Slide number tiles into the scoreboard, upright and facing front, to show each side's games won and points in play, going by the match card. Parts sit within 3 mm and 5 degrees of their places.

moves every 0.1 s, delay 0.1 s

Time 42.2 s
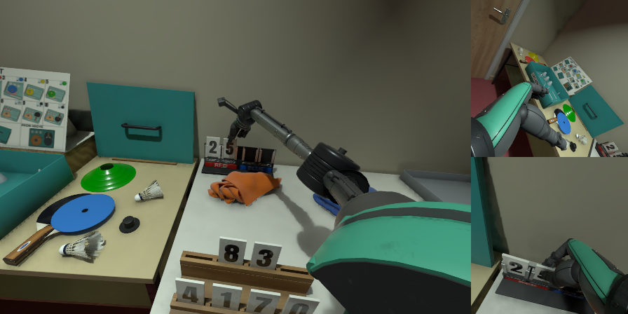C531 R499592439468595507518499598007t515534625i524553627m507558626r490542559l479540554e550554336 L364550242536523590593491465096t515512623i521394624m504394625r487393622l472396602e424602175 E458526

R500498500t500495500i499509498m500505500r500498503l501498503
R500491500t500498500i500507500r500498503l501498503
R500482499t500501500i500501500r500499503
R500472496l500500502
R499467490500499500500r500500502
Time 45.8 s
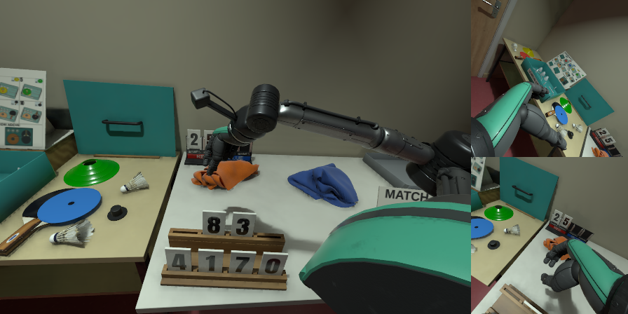C531 R487568352468594491481503598020t515530625i524564625m507564626r490540566l479539559e591536318 L364550242536523590593491465096t515512623i521394624m504394625r487393622l472396602e424602174 E458526

B461533462
B463532464
B466529468
B471524473
B478518479
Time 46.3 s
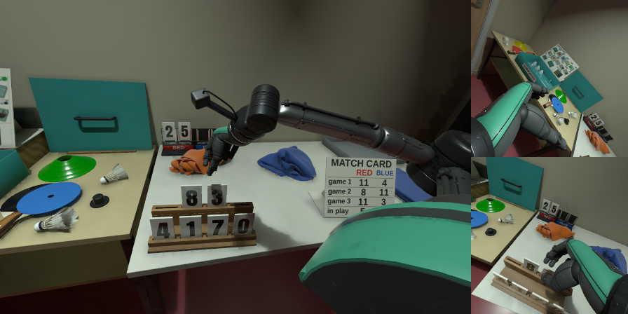C531 R487568352468594492481502598020t515530625i524564625m507564626r490540566l479539559e591536319 L364550242536523591593491465096t515512623i521394624m504394625r487393622l472396602e424602175 E458526

B485512486
B493506493
hold
hold
hold
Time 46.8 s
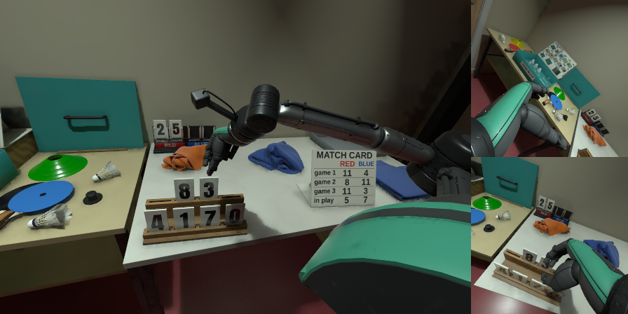C531 R487568352468594491482503598020t515530625i524564625m507564626r490540566l479539559e591536318 L364550242536523590593490465096t515512623i521394624m504394625r487393622l472396602e424602174 E458526

hold
hold
hold
hold
R500507501
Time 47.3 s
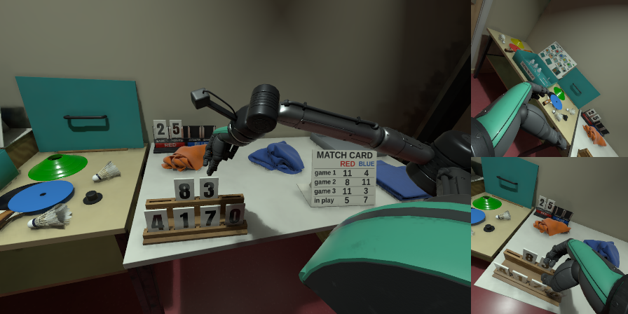C531 R487568352468594491482503598020t515530625i524564625m507564626r490540566l479539559e591536318 L364550242536523591593491465096t515512623i521394624m504394625r487393622l472396602e424602175 E458526

R500514500
R501522499
R501528500
R500536500
R500542500
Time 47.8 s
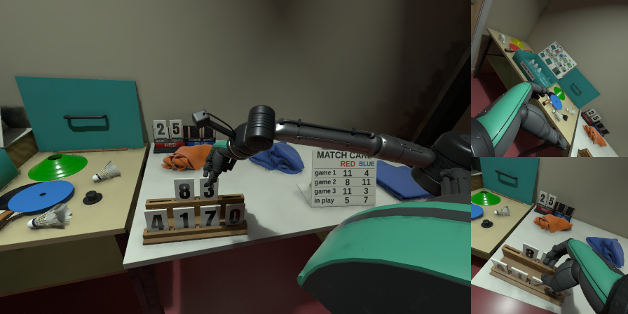C531 R487581353468594491481503598020t515530625i524564625m507564626r490540566l479539559e592535317 L364550242536523591593491465096t515512623i521394624m504394625r487393622l472396602e424602175 E458526

R501543500
R501541500
R501535500
R500529500t500504500i500498500m499496500
R500521500t500506500i500495500m499494500
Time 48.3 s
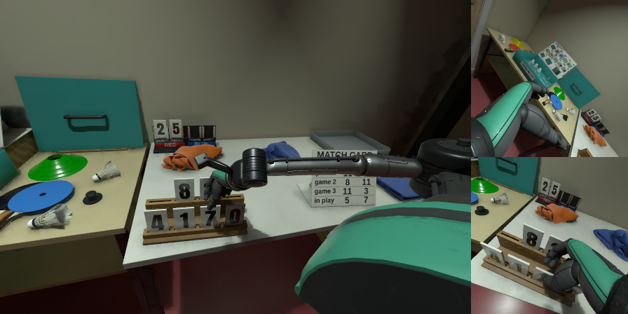C531 R487601352468594491481503598018t515530625i524564625m507564626r490540566l479539559e590539319 L364550242536523590593491465096t515512623i521394624m504394625r487393622l472396602e424602175 E458526

R500515501m500494500
R500507500t500505500i500495500m500494500
Rt500505500i500495500m500494500
Rt500505500i500495500m500494500
Rt500506500i500495500m500495499
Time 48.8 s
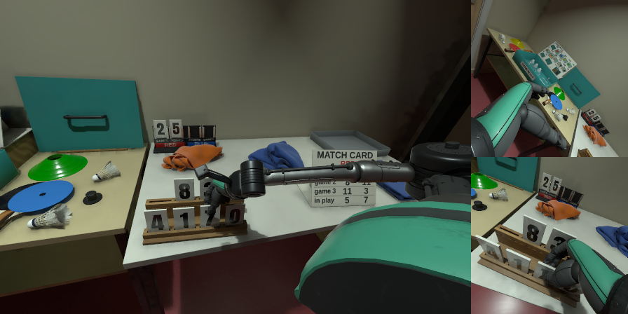C531 R487605353468594491481503598003t515537625i524556626m506555626r490540566l479539559e590540319 L364550242536523590593491465096t515512623i521394624m504394625r487393622l472396602e424602175 E458526

R500498500t500501499i500495500m500499499
R500495500t501507498i499498499m500496498
R500489500t501509497r500500497l500500498
R500483500t501511497i499498499m500495498l501500497
R500479500t501509497i499497499r500500497
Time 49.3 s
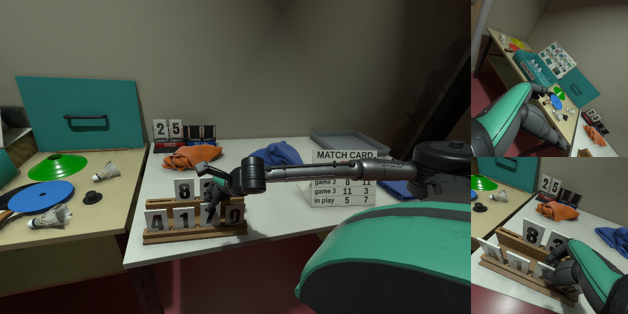C531 R487601353468594491481503598001t515538625i524555626m507554626r490540563l479539558e590539318 L364550242536523590593491465096t515512623i521394624m504394625r487393622l472396602e424602175 E458526

R501475500m499495498r500500497l501501498
R501467500
R500461500r500501498l500501498
R500455500
R500452500
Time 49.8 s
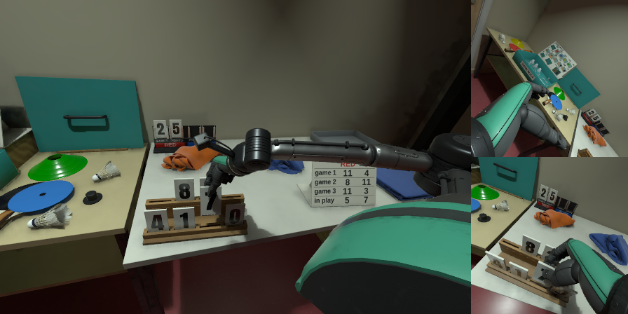C531 R487583353468594492482503598001t515538625i524555626m506554626r491541560l479540555e592535317 L364550242536523591593491465096t515512623i521394624m504394625r487393622l472396602e424602175 E458526

R500451500r499501499l500500499
R500453500
R500457500
R500463500
R500471500
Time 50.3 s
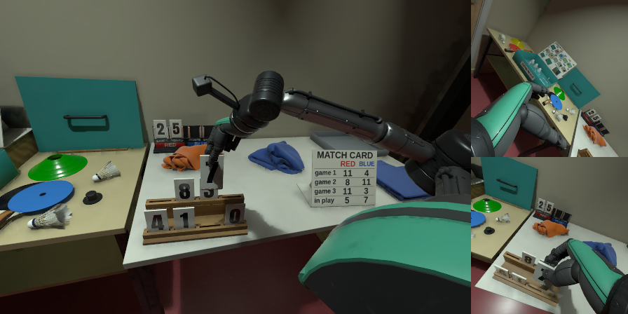C531 R487559353468594491482503598001t515538625i524555626m506554626r490542559l479540554e589536319 L364550242536523591593491465096t515512623i521394624m504394625r487393622l472396602e424602175 E458526

R500479500
R500489500
R500496500
hold
hold
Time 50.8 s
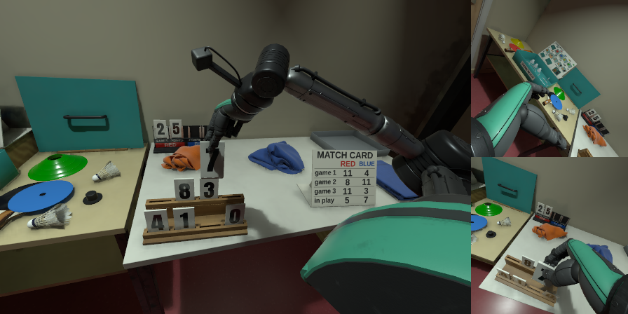C531 R487554353468594491481503598001t515538625i524555626m506554626r490542559l479540554e587538321 L364550242536523590593491465096t515512623i521394624m504394625r487393622l472396602e424602175 E458526

hold
Rt500508498 B502499502
B507494507
B515488515
B523481522
R500503505 B530476528
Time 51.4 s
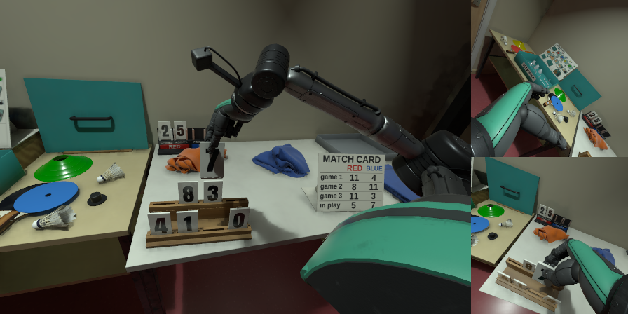C531 R487553353468594492481502598001t515538625i524555626m506554626r490542559l479540554e587538323 L364550242536523591593491465096t515512623i521394624m504394625r487393622l472396602e424602176 E458526

B536472534
B540470538
B542468540
B542468540
B540469538
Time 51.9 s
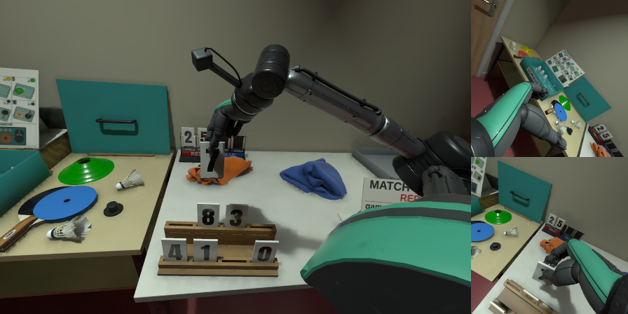C531 R487554353468594491481503598001t515538625i524555626m506554626r490542559l479540554e587537321 L364550242536523591593491465096t515512623i521394624m504394625r487393622l472396602e424602175 E458526

B536471535
B532475531
B525480524
B517486517
B509493509
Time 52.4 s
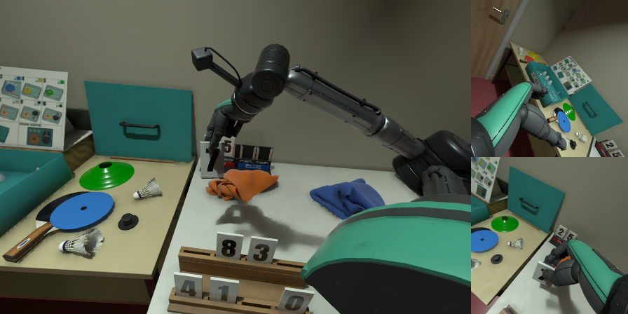C531 R487554352468594491481503598001t515538625i524555626m506554626r490542559l479540554e588537320 L365550242536523590593490465096t515512623i521394624m504394625r487393622l472396602e424602173 E458526

hold
hold
hold
hold
hold
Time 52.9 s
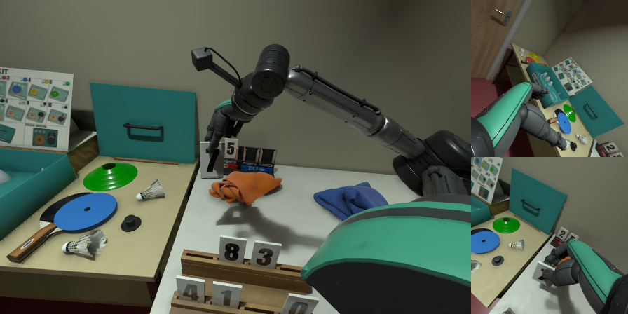C531 R487554353468594491481503598001t515538625i524555626m506554626r490542559l479540554e587537321 L364550242536523591593491465096t515512623i521394624m504394625r487393622l472396602e424602175 E458526

hold
hold
R501499500
R503496505
R505495513500501500500
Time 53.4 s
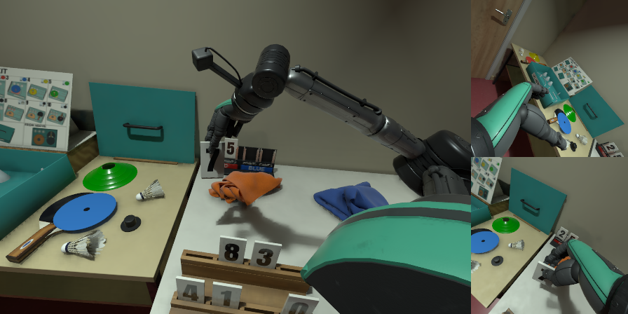C531 R488553354468594491481503598001t515538625i524555626m506554626r490542559l479540554e588537321 L364550242536523591593491465096t515512623i521394624m504394625r487393622l472396602e424602175 E458526

R510499524501502500500
R515505534502503500500
R519509542502503500500
R521511546502504501500
R522512549502504501500
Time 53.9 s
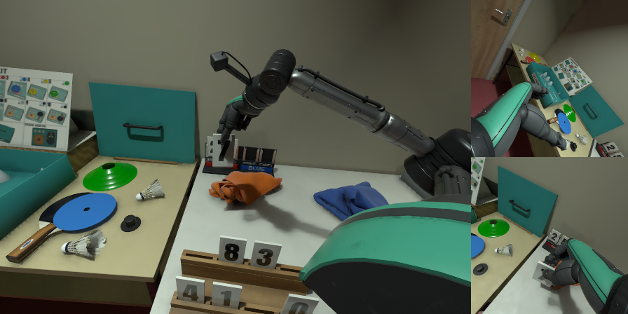C531 R496556372467594495486501599001t515538625i524555626m506554626r490542559l479540554e591535318 L364550242536523591593491465096t515512623i521394624m504394625r487393622l472396602e424602175 E458526

R521511549502504500500
R521512549502504500500t499508497m500496498
R521512549503504500500
R522512549503504500500
R521511549503504500500
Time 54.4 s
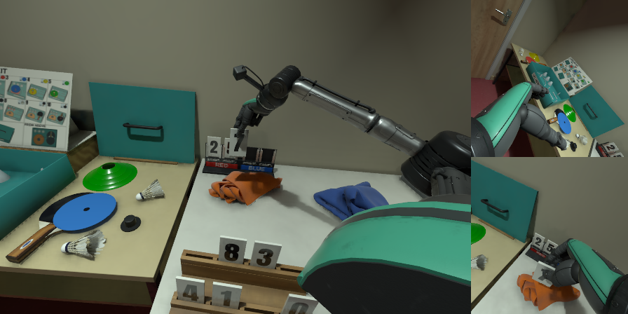C531 R507562398467594500493497600001t514538625i524555626m507554626r490542559l479540554e589538320 L364550242536523590593491465096t515512623i521394624m504394625r487393622l472396602e424602175 E458526

R521511549503504500500
R521512549503504500500
R521511549503504500500
R520510548503504501500
R518510543502504500500
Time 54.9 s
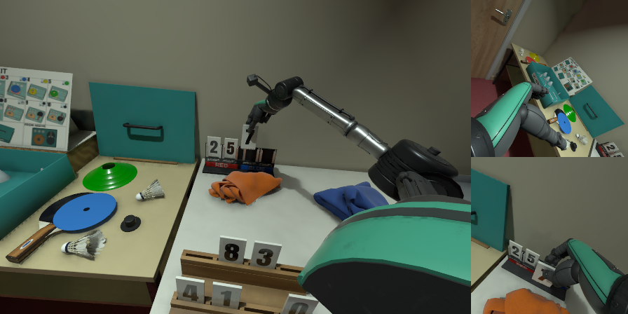C531 R518568425467594506499494600001t514538625i524555626m507554626r490542559l479540554e579546327 L364550242536523590593491465096t515512623i521394624m504394625r487393622l472396602e424602174 E458526

R515510536502504500500
R509510525e484502508
R505510514e492501504
R503506506
R501503501
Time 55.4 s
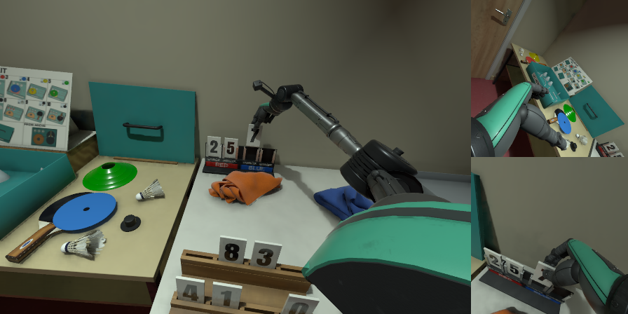C531 R523573436467594508502492600001t514538625i524555626m507554626r490542559l479540554e571548331 L365550242536523590593491465096t515512623i521394624m504394625r487393622l472396602e424602174 E458526

R500500500501501500500
hold
hold
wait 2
R499500501
R498501502
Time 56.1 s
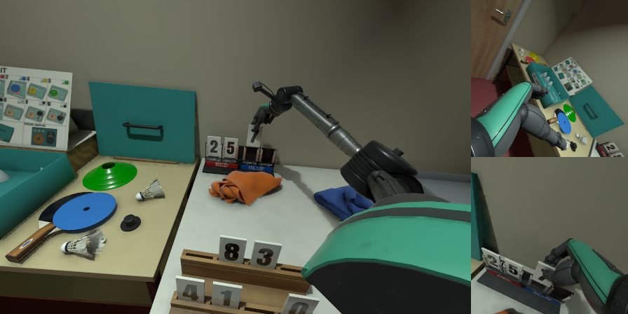C531 R523574436467594509503491600001t514538625i524555626m507554626r490542559l479540554e571549331 L365550242536523590593491465096t515512623i521394624m504394625r487393622l472396602e424602174 E458526

R498502502501500500500
R500502502t501508498
R501503502
R500504502
R500504503
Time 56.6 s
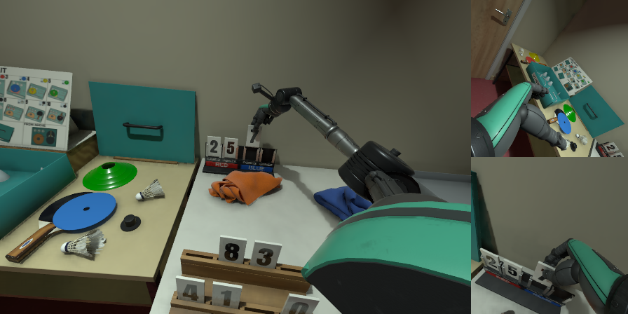C531 R523575438467594510503490599001t515538625i524555626m507554626r490542559l479540554e570549331 L365550242536523590593491465096t515512623i521394624m504394625r487393622l472396602e424602174 E458526

R500504503
R500504502
R500505500
R500505499
R500504499
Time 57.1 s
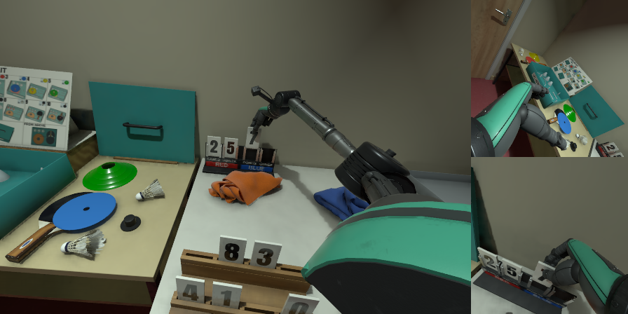C531 R523578439467594510503491600001t515538625i524555626m507554626r490542559l479540554e569550332 L365550242536523590593491465096t515512623i521394624m504394625r487393622l472396602e424602174 E458526

hold
hold
hold
R500507499
R500515499
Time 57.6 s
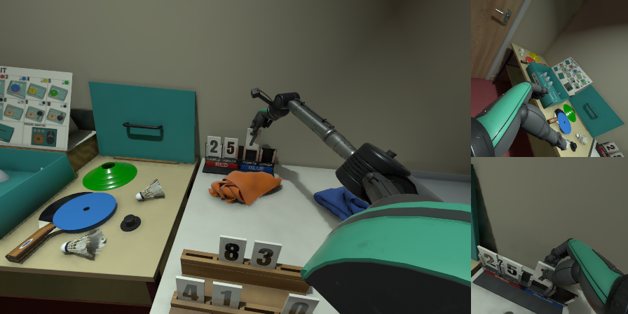C531 R523580438467594510503490599001t515538625i524555626m507554626r490542559l479540554e570550331 L365550242536523590593491465096t515512623i521394624m504394625r487393622l472396602e424602174 E458526

R501522500
R501524500
R500522500
R500516500t500506498i500497499
R500509500t500502500i500499500m500499500
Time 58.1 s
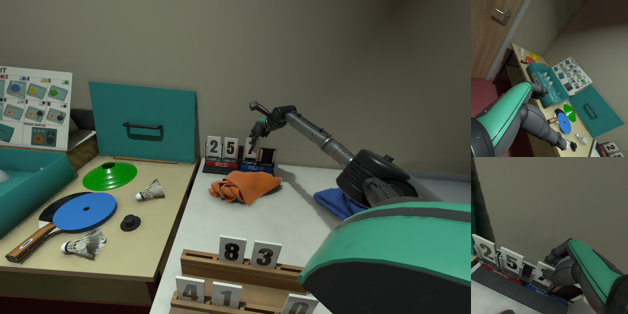C531 R523591438467594510503490599001t515538625i524555626m507554626r490542559l479540554e570553331 L365550242536523590593491465096t515512623i521394624m504394625r487393622l472396602e424602174 E458526

R499504499t500499500i500501500m500501500
R499501500t500499500i500502500m500502500
Rt500498500i500502500m500502500
R500500500t500498500i500503500m500503500
Rt500495500i500505500m500506500r500500501l500500501
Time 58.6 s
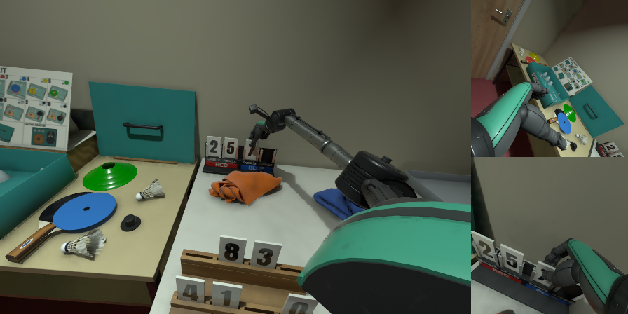C531 R523592438467594510503490599007t515535625i524557626m507556626r490542559l479540554e570554331 L365550242536523590593491465096t515512623i521394624m504394625r487393622l472396602e424602174 E458526

Rt500493499i500507499m500508499r500500502l500499502
R500498500t500495499i500505500l500499504
R500491500i500503500r500500502l501499504
R499482498r500500502
R497473493r500500502
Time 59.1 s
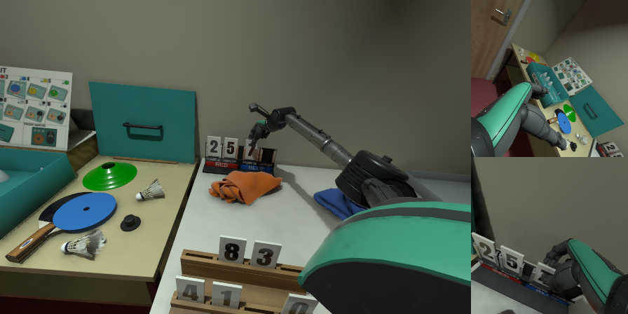C531 R523588438467594510503490599020t515530624i524564626m507564626r490542562l479539558e570553331 L365550242536523590593491465096t515512623i521394624m504394625r487393622l472396602e424602174 E458526

R492471486499499500500r500500502l500500501
R483477473498498500500l500500501
R476487461498497500500
R473493455498497500500r500499501
R472494454498496500500
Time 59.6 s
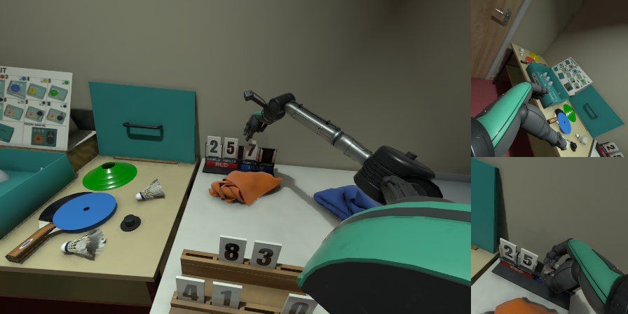C531 R513578423467594507500492600020t515529624i524564626m507564626r490541565l478539559e579548327 L365550242536523590593491465096t515512623i521394624m504394625r487393622l472396602e424602174 E458526

R472494454497496500500r500499501
R472494455497496500500r500499501
R472494455497496500500
R472494455498496500500
R472493455498496500500
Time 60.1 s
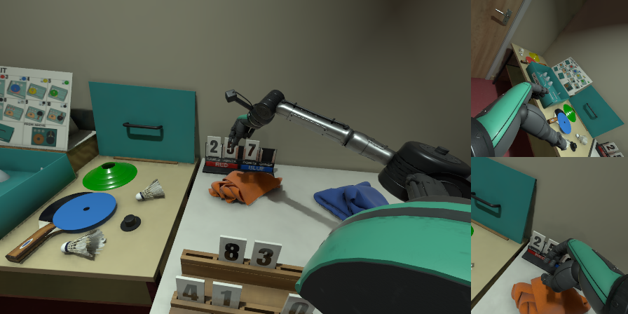C531 R499575399467594502494495600020t515529624i524564626m507564626r490540566l479539559e585543323 L365550242536523590593491465096t515512623i521394624m504394625r487393622l472396602e424602174 E458526

R471493455497496500500
R471493456497497500500
R471494456497497500500e494502505
R472494455498496500500e491503506
R472492455498496500500
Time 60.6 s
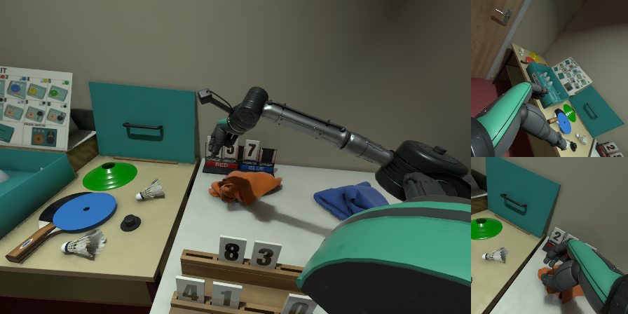C531 R484572375467594497488499599020t515529624i524564626m507564626r490540566l479539559e583544325 L364550242536523590593491465096t515512623i521394624m504394625r487393622l472396602e424602174 E458526

R472494455498496500500
R473494458498496500500
R476494463498497500500
R480495469498498500500
R486496477498498500500
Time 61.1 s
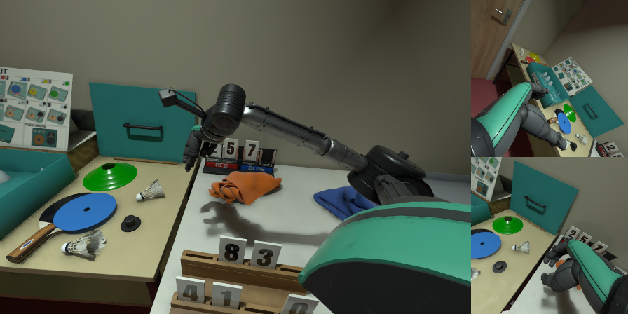C531 R470569354467594493482502598020t515529624i524564626m507564626r490540566l479539559e572551330 L364550242536523590593491465096t515512623i521394624m504394625r487393622l472396602e424602175 E458526

R491498485
R495499492
hold
hold
hold
B498502498
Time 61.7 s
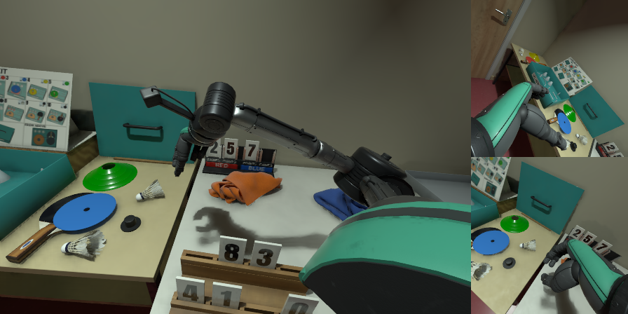C531 R468568349468594491481503598020t515529624i524564626m507564626r490540566l479539559e569552331 L364550242536523590593491465096t515512623i521394624m504394625r487393622l472396602e424602175 E458526

B493506493
B485512485
B478519478
B471525473
B466529468
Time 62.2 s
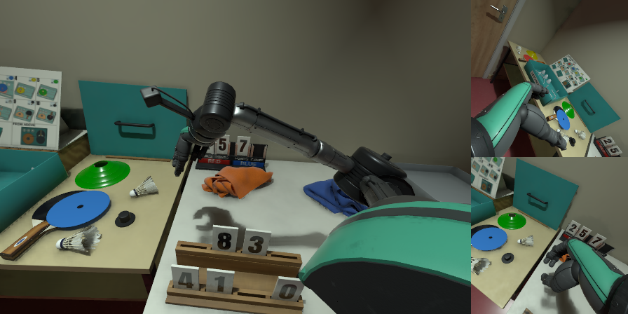C531 R468569349467594491481503598020t515529624i524564626m507564626r490540566l479539559e569552331 L364550242536523590593491465096t515512623i521394624m504394625r487393622l472396602e424602174 E458526

B463532464
B462534461
B461535461
B462534463
B465531465
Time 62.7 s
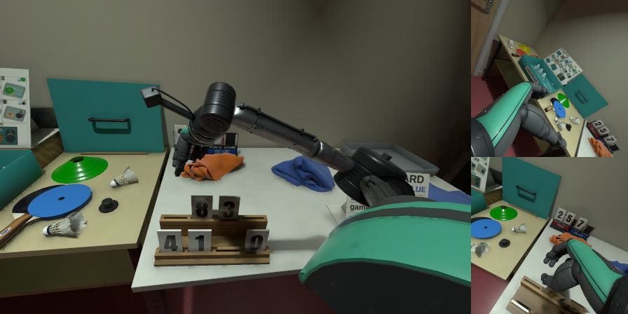C531 R468568349467594491481503598020t515529624i524564626m507564626r490540566l479539559e569552332 L364550242536523590593491465096t515512623i521394624m504394625r487393622l472396602e424602175 E458526

B469527469
B474522475
B481516482
R500501502 B488510488
hold
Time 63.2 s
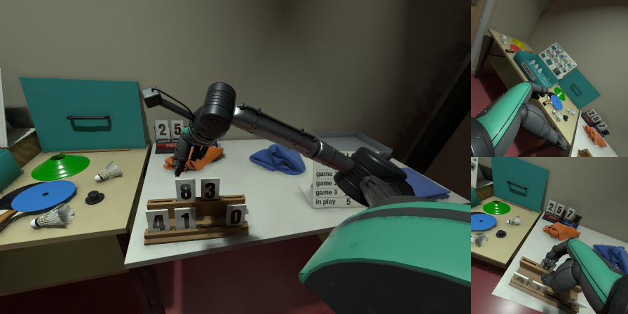C531 R468568350467594492481502598020t515529624i524564626m507564626r490540566l479539559e569552332 L364550242536523591593491465096t515512623i521394624m504394625r487393622l472396602e424602175 E458526

hold
hold
hold
hold
R500506499
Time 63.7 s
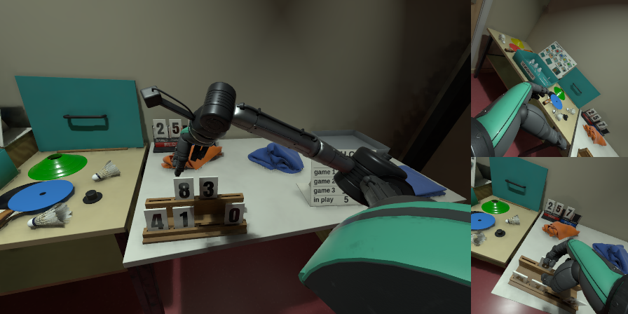C531 R468569349468594491481503598020t515529624i524564626m507564626r490540566l479539559e569552331 L364550242536523590593491465096t515512623i521394624m504394625r487393622l472396602e424602175 E458526

R500514500
R501523501
R501529502
R501536501
R501541500
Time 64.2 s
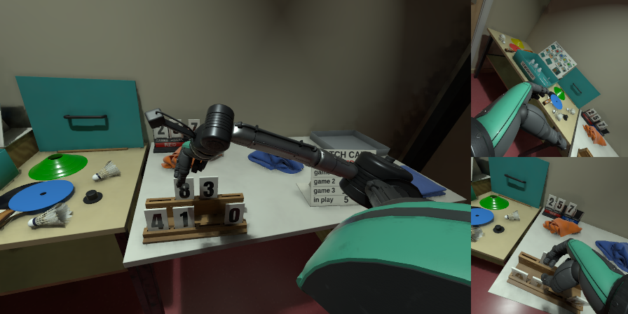C531 R468582350468594491481503598020t515529624i524564626m507564626r490540566l479539559e572554329 L364550242536523590593491465096t515512623i521394624m504394625r487393622l472396602e424602175 E458526

R501543501
R501541501500501500500
R501535501
R501529500t500502500i500497500m499497500
R500521500t500505500i500494500m499494500
